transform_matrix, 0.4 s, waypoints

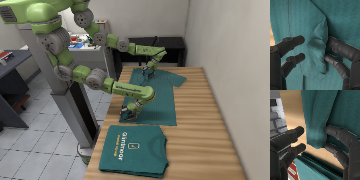R 383 -222 36, -61 1 -79, 79 -2 -61, 37, tips 18 -26 146, 18 26 147, -18 27 147, -18 -26 147. L 502 263 36, -47 1 -88, 88 -2 -47, 36, tips 19 26 146, 18 -26 146, -18 -27 146, -18 26 146. Base. Camera 569 -866 809, -13 76 -64, 99 11 -7
right matrix: 0.020 0.790 -0.612 0.383 1.000 -0.015 0.012 -0.222 0.001 -0.612 -0.791 0.036; gripper: 0.037; thumb: 0.018 -0.026 0.146; index: 0.018 0.026 0.147; middle: -0.018 0.027 0.147; ring: -0.018 -0.026 0.147
left matrix: 0.022 0.883 -0.469 0.502 1.000 -0.019 0.011 0.263 0.001 -0.470 -0.883 0.036; gripper: 0.036; thumb: 0.019 0.026 0.146; index: 0.018 -0.026 0.146; middle: -0.018 -0.027 0.146; ring: -0.018 0.026 0.146
base: 0.000 0.000 0.000

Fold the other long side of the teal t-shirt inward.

right matrix: 0.019 0.790 -0.612 0.383 1.000 -0.015 0.013 -0.222 0.001 -0.613 -0.790 0.036; gripper: 0.035; index: 0.018 0.025 0.146; middle: -0.018 0.026 0.146
left matrix: 0.022 0.883 -0.470 0.502 1.000 -0.019 0.011 0.263 0.001 -0.470 -0.883 0.036; gripper: 0.013; thumb: 0.019 0.016 0.144; index: 0.018 -0.012 0.143; middle: -0.018 -0.013 0.142; ring: -0.018 0.012 0.143
